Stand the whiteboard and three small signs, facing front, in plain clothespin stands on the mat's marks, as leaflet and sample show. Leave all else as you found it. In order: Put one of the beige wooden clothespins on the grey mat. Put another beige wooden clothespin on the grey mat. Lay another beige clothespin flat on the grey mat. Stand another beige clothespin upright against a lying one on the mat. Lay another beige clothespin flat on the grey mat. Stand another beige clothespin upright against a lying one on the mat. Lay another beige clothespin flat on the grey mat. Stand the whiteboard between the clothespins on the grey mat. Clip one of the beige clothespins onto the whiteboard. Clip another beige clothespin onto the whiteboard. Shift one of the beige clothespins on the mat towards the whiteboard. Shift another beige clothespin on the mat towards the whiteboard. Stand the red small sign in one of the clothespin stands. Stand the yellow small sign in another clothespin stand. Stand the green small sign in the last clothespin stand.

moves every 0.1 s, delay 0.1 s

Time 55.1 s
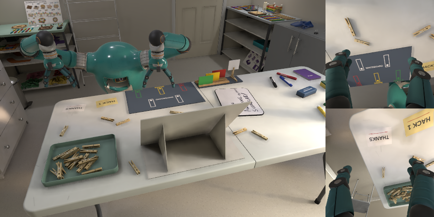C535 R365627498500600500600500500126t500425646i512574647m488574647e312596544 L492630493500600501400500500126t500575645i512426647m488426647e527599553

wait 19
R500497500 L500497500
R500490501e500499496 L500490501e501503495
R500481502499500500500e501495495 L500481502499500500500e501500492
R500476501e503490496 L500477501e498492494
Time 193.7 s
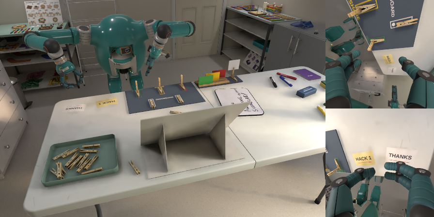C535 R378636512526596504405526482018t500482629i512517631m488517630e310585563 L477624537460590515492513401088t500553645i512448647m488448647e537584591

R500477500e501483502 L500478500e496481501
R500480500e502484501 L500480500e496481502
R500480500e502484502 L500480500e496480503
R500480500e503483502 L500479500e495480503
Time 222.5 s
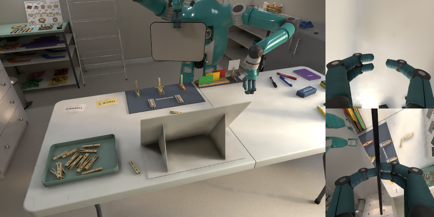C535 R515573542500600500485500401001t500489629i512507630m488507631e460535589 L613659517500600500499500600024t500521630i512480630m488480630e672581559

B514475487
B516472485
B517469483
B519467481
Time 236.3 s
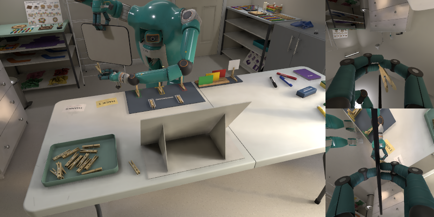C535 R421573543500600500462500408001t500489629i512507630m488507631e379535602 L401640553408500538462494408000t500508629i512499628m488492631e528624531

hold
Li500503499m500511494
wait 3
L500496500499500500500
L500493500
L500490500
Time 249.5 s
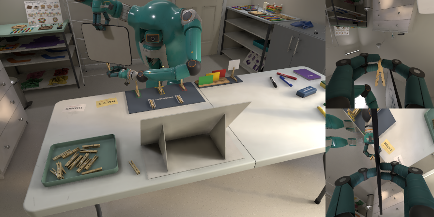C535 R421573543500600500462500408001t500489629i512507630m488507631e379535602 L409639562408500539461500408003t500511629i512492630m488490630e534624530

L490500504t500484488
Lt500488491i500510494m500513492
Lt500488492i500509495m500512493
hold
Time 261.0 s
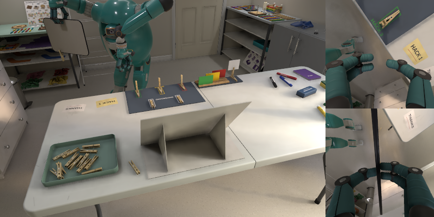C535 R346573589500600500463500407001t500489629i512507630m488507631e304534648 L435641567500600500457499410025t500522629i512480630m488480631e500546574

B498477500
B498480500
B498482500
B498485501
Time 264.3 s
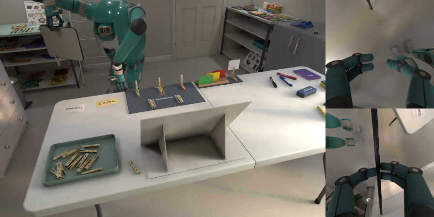C535 R335586596500600500463500407001t500489629i512507630m488507631e289540654 L421697589500600500454500589025t500522629i512480630m488480631e462581569

R500506500 L500533500500543500500e491527503
R500507501 L500534501500543500500e492528505
R500507500 L500534501499542500500e491528506
R500507500 L500534501499542500500e491527506
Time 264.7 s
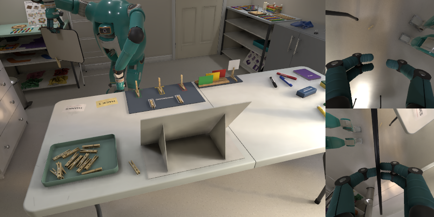C535 R335589596500600500463500407001t500489629i512507630m488507631e289541654 L421712589500600500517500599025t500522629i512480630m488480631e458593570

R500507500 L500534501500542500500e491527507
R500505500 L500530500500538500500e494524508
R500505500 L500526500500533500500e495522508
R500504500 L500519501499525500500e498517506
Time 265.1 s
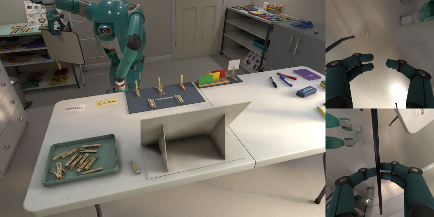C535 R335592596500600500463500407001t500489629i512507630m488507631e288542654 L421724590500600500565500576025t500522629i512480630m488480631e455601573

R500503500 L500512501499516500500e498511504
L499505499500508500500
L500502500
hold
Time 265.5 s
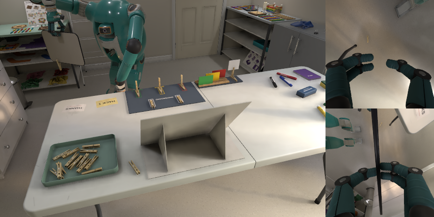C535 R335593596500600500463500407001t500489629i512507630m488507631e288543654 L421730590500600500583500556025t500522629i512480630m488480631e453606575

hold
hold
Le513506502
Le525513506
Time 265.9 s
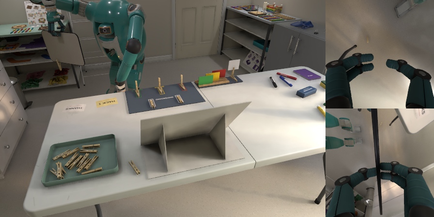C535 R335593596500600500463500407001t500489629i512507630m488507631e288543654 L421730590500600500583500556025t500522629i512480630m488480631e455607575

Le528515508
Le527516510
Le526517512
Le524517513
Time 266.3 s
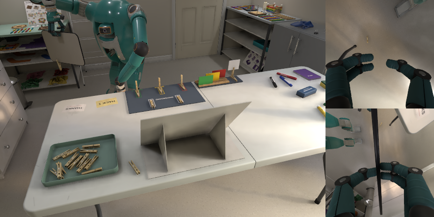C535 R335593596500600500463500407001t500489629i512507630m488507631e288543654 L421731590500600500583499556025t500522629i512480630m488480631e464612578

L500500499e523517515
Le521518517
Le520518518
Le519519519
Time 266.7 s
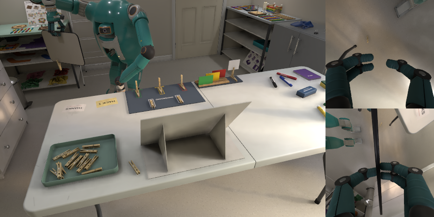C535 R335593596500600500463500407001t500489629i512507630m488507631e288543654 L421730590500600501583500556025t500522629i512480630m488480631e474620584

L501500500e517519520
Le515519521
Le513520523
Le510520524
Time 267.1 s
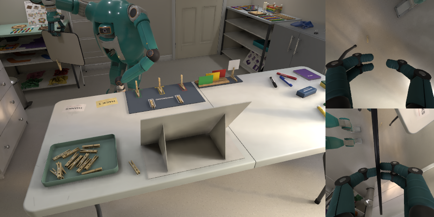C535 R335593596500600500463500407001t500489629i512507630m488507631e288543654 L421730590500600501583499556025t500522629i512480630m488480631e483630596

L500500500499500500500e508519525
Le506520527
Le504520528
Le502518527
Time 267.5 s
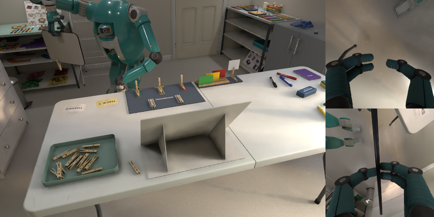C535 R335593596500600500463500407001t500489629i512507630m488507631e288543654 L421730590500600500583500556025t500522629i512480630m488480631e486639607

hold
hold
hold
L500500500
B503497497
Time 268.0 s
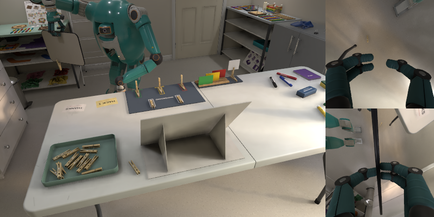C535 R335593596500600500463500407001t500489629i512507630m488507631e288543654 L421730590500600500583500556025t500522629i512480630m488480631e486641611

B510490491
B520482482
B527475476
B529472474
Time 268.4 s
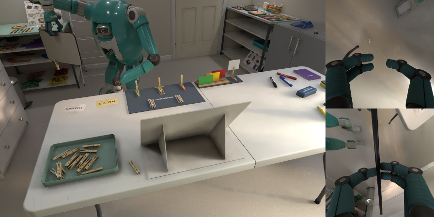C535 R328593596500600500460500408001t500489629i512507630m488507631e282543655 L414730588500600500584500554025t500522629i512480630m488480631e478641607

B526475476
B520481481
B511490490
hold
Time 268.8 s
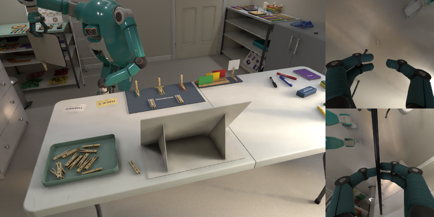C535 R304593597501600500454500411001t500489629i512507630m488507631e264543659 L389730582500600500588500547025t500522629i512480630m488480631e456641596

hold
hold
L500500500
hold
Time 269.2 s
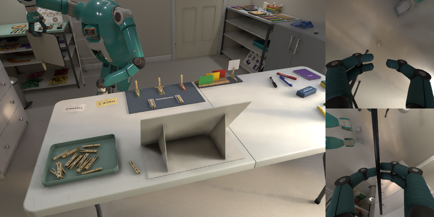C535 R306593597500600500454500411001t500489629i512507630m488507631e265543659 L390730582500600500588500547025t500522629i512480630m488480631e457641596

hold
hold
hold
hold
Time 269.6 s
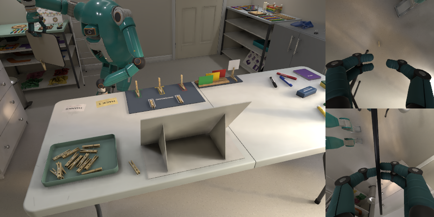C535 R305593597500600500454500411001t500489629i512507630m488507631e264543659 L390730582500600500588500547025t500522629i512480630m488480631e456641596

hold
R500503500e499505498 L501503501
R500507500e496513496 L501507502e500502493
R499511499501500500500e495520494 L501511503501500500500e500504487
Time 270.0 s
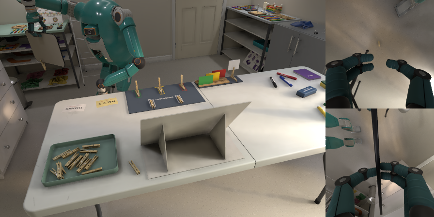C535 R305594597500600500454500411001t500489629i512507630m488507631e264545658 L390731582500600500588500547025t500522629i512480630m488480631e456641595

R499513499e494524493 L501513502e500509487
R500515500e493526493 L501514500e500512488
R500518501500500500500e493529493 L500517501500500500500e500516489
R500519500e493531492 L500520500e499519489
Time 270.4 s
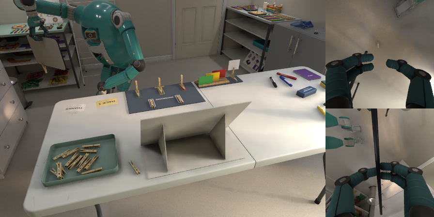C535 R305601596501600501454501411001t500489629i512507630m488507631e261557655 L391738583500600501588499547025t500522629i512480630m488480631e457646590

R500521500e494532492 L499522500500500500500e498520490
R501524500e495533493 L500525499e497520491
R501524500e495531493 L500524499e498520492
R500519500e497527494 L499519499e500519493
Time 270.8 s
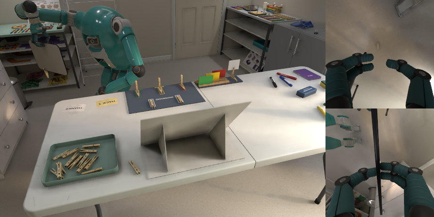C535 R305610597501600501454501411001t500489629i512507630m488507631e259568653 L391747583501600501588499547025t500522629i512480630m488480631e456653587

R500518500e497526495 L499519499e500519494
R500520500e497527495 L500520499e499519495
R500518500e498525496 L500519500e500518495
R500518500e498524496 L499518500e500518495
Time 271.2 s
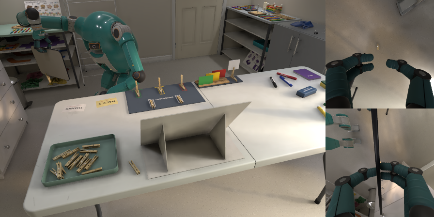C535 R305620596501600501454501411001t500489629i512507630m488507631e257583650 L391757583501600501588499547025t500522629i512480630m488480631e456663584

R500520500e498525496 L500520500e499519496
R500519500e498524496 L500519499e499518496
R500519500e498524496 L499520499e499518496
R500519500e498524496 L499520500e499519496
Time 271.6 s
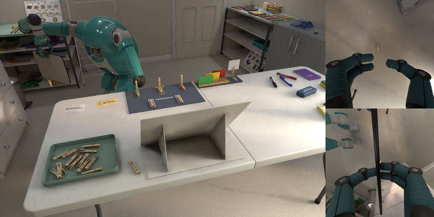C535 R305629596501600501454501411001t500489629i512507630m488507631e256594648 L391766583501600501588499547025t500522629i512480630m488480631e455672582

R500521500e498525496 L500521499e499519497
R502501497 L500501499
hold
hold
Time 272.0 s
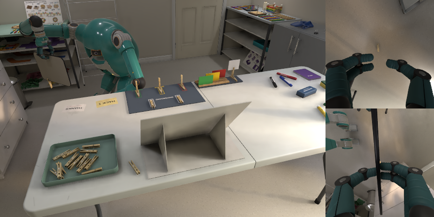C535 R305631597501600501454501411001t500489629i512507630m488507631e256596648 L390767583501600501588499547025t500522629i512480630m488480631e455672582

L501502499
hold
hold
hold
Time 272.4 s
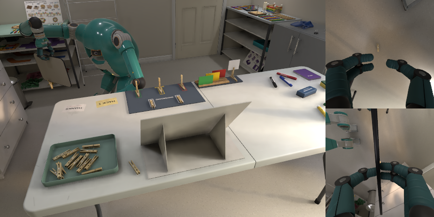C535 R305631597501600501454501411001t500489629i512507630m488507631e256596648 L391768582501600501588499547025t500522629i512480630m488480631e455672582

B495495500
B487487500
B478479500
B472473500
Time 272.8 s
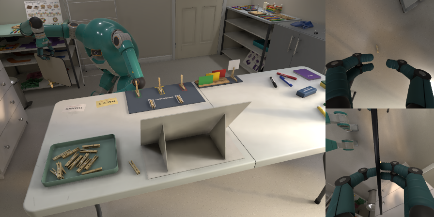C535 R304631601501600501454502411001t500489629i512507630m488507631e255596651 L390768587501600501588499547025t500522629i512480630m488480631e454672585

B471471499
B473474499
B478479500
B487487500
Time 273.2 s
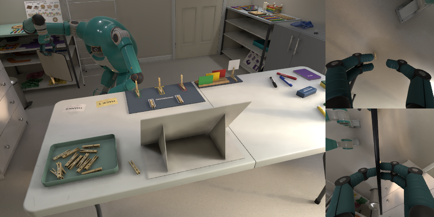C535 R300631620501600501454501411001t500489629i512507630m488507631e251596671 L385768605501600501588499547025t500522629i512480630m488480631e450673604

hold
hold
hold
hold
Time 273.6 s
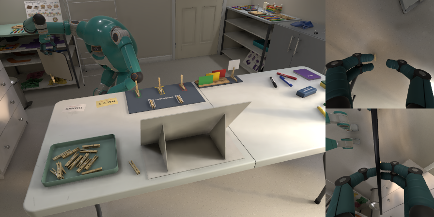C535 R299631620501600501454501411001t500489629i512507630m488507631e250596672 L385768606501600501588499547025t500522629i512480630m488480631e449673605

hold
hold
hold
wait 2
R500503500e500506498 L500503501
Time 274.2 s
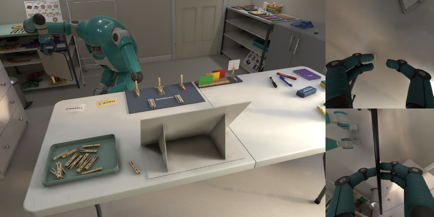C535 R299631621501600501454501411001t500489629i512507630m488507631e250596672 L385768606501600501588499547025t500522629i512480630m488480631e449673605

R500508500e500514496 L500508501e498504494
R500512500e499520495 L501512501e497507491
R499515500e499523495 L501515500e497511492
R500519500e499527494 L500519501e497515494
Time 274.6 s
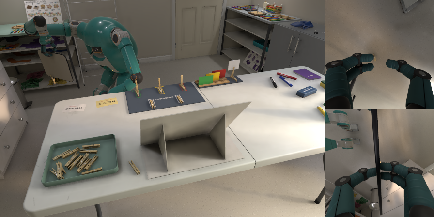C535 R299635621501600501454501411001t500489629i512507630m488507631e250604670 L385772607501600501588499547025t500522629i512480630m488480631e449676603

R500523500501500500500e498529494 L500523501e496518495
R500527499e498531495 L501527500e495520496
R500524499e498528495 L500524500501500500500e496520496
R500520500e498525495 L499520501e498519496
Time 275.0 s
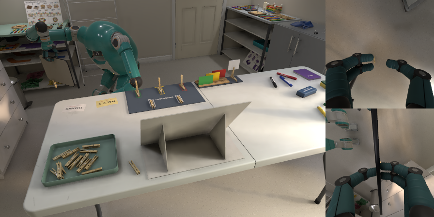C535 R299646620501600502453502411001t500489629i512507630m488507631e249617668 L385783607501600501588499547025t500522629i512480630m488480631e447684601

R500519500e498524495 L500519500e499518495
R500521500e498526495 L501521500e499520495
R500521500e498527495 L500522500e499521496
R500522500e498526495 L500522500e498521496
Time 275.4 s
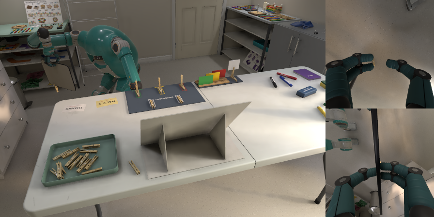C535 R299655620501600502454502411001t500489629i512507630m488507631e248628666 L386792607501600502588498547025t500522629i512480630m488480631e446693599

R500521499e497525495 L500520500e499520495
R500519499e497524494 L500519500e500521495
R500520500e497525494 L500521500e499522495
R500520500e497523495 L500521499e499521495
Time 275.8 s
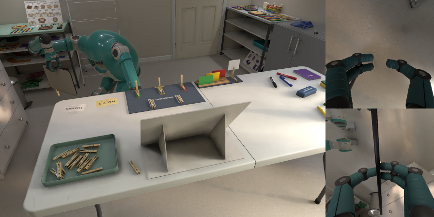C535 R299663620501600502453502412001t500489629i512507630m488507631e247636664 L385800607501600502588498547025t500522629i512480630m488480631e446699598

R499519500e496521495 L500520500e499521495
R500520500e496521495 L500521500e499522495
R500520500e496521495 L500520500e499522495
R500521500e496521495 L500520500e499522495
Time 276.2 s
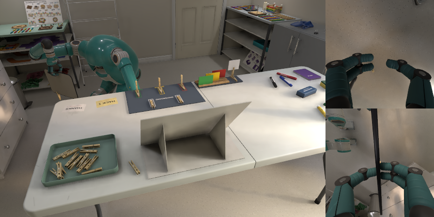C535 R299673620501600502454502411001t500489629i512507630m488507631e245648661 L385810607501600502588498547025t500522629i512480630m488480631e446711595

R500519500e496521495 L500520500e500522495
R500519500e496521495 L500520500e500522495
R500519500e496520495 L500520499e499522495
R500519500e496520495 L500520499e499521494
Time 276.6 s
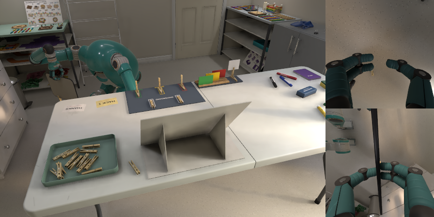C535 R299682620501600502454502411001t500489629i512507630m488507631e244657659 L385819607501600502588498547025t500522629i512480630m488480631e446720593

R500518500e497520495 L499518499e499521494
R500518500e497520495 L499518499e499521495
R500518500e497519495 L499519499e499520495
R500519501e497520495 L500520500499500500500e499520496
